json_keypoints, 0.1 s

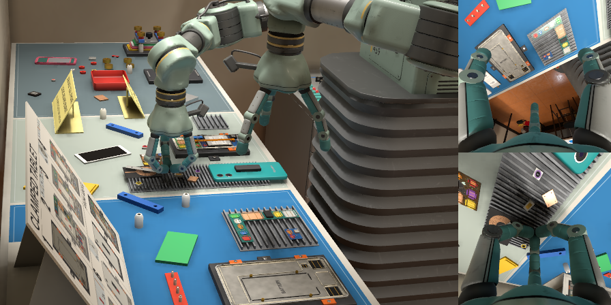R 547 -14 35, 0 0 -100, -3 100 0, 4, tips 0 -10 133, 9 5 133, -8 5 133. L 409 263 221, 0 0 -100, 0 -100 0, 142, tips 0 82 147, 71 -41 147, -71 -41 147. Base. Camera 786 1410 696, -23 -89 -39, -97 22 6
{"right": {"points": [547.2, -14.5, 155.4, 547.8, -26.2, 35.4, 547.1, -2.2, 35.5], "thumb": [0.0, -10.0, 132.7], "index": [9.4, 5.0, 133.0], "middle": [-8.0, 4.7, 132.9]}, "left": {"points": [409.4, 262.8, 340.8, 409.2, 181.7, 220.8, 409.2, 343.8, 220.8], "thumb": [0.0, 82.0, 146.6], "index": [71.1, -41.1, 146.5], "middle": [-71.1, -41.1, 146.5]}, "base": [0.0, 0.0, 0.000]}

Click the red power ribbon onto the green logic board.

{"right": {"points": [543.4, -19.8, 161.2, 544.3, -29.6, 41.2, 542.7, -9.6, 41.3], "thumb": [0.0, -5.3, 129.7], "index": [3.5, 2.0, 128.3], "middle": [-2.9, 1.7, 128.2]}, "left": {"points": [409.4, 262.7, 340.9, 409.2, 181.6, 220.9, 409.1, 343.7, 220.8]}, "base": [-0.1, 0.0, 0.000]}
